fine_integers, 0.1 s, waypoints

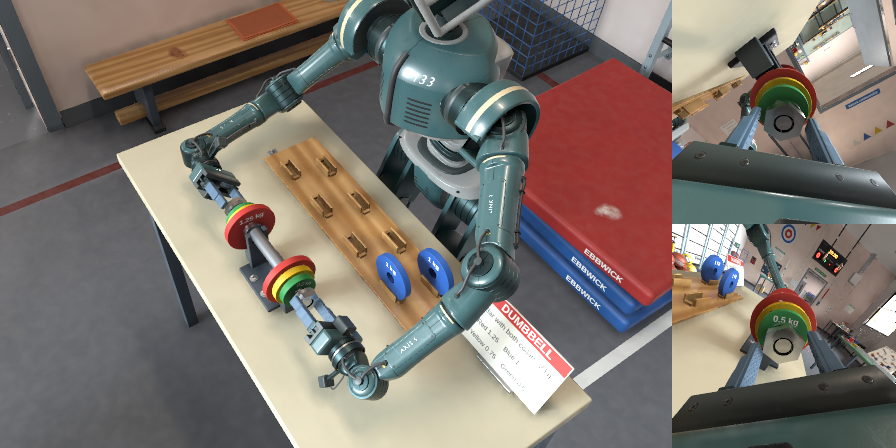R 515 -90 110, -1 100 0, 70 1 71, 63. L 511 230 109, 2 -100 -1, 70 1 71, 63. Base. Camera 853 856 1199, -35 -54 -76, -84 54 0
51458,-9017,11046,-7099,-17673,-17551,6346,51087,22958,10941,14814,6257,-5967,6299,0,0,0

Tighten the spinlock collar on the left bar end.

51462,-9005,11076,-7205,-17558,-17501,6346,51137,22896,10967,14834,6147,-5870,6299,9,6,0
